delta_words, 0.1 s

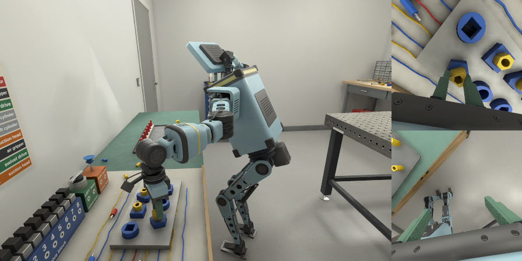R 177 196 1701, 0 100 0, 49 0 87, 110. L -138 464 555, 0 100 0, -46 0 89, 28. Base. Camera 528, -1 33 94, 100 4 0

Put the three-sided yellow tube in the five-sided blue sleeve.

L down 10 close 8 B500500500
